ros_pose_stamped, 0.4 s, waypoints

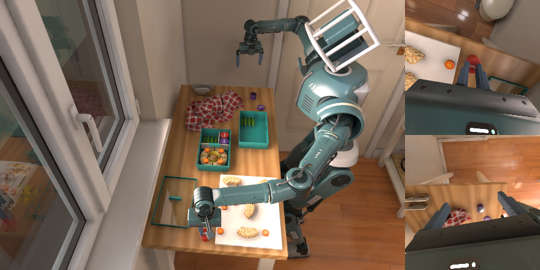R 358 -402 153, 0 -1 -100, -98 -19 1, 110. L 513 554 46, 0 -1 -100, 100 8 0, 16. Base. Camera 438 1136 1099, 9 -71 -70, -100 -10 -3
right_pose: {position: {x: 0.3583, y: -0.4022, z: 0.1532}, orientation: {x: 0.772, y: -0.636, z: 0.002, w: 0.005}}
right_gripper: {position: 0.1100}
left_pose: {position: {x: 0.5128, y: 0.5545, z: 0.0461}, orientation: {x: 0.677, y: 0.736, z: -0.002, w: 0.002}}
left_gripper: {position: 0.0160}
base: {forward: 0.0000, left: 0.0000, turn_left: 0.000}

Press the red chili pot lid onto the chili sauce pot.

right_pose: {position: {x: 0.3586, y: -0.4007, z: 0.1533}, orientation: {x: 0.772, y: -0.636, z: 0.002, w: 0.006}}
left_pose: {position: {x: 0.5128, y: 0.5545, z: 0.0301}, orientation: {x: 0.682, y: 0.731, z: -0.002, w: 0.001}}
base: {forward: -0.0006, left: -0.0002, turn_left: 0.000}
